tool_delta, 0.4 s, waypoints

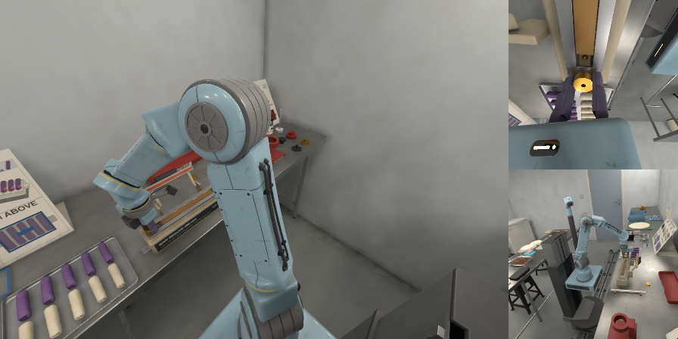R -299 469 315, 0 100 1, 91 0 -42, 26. Base. Camera 551, 0 62 78, 100 0 0

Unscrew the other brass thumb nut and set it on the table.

R506498502500501432510
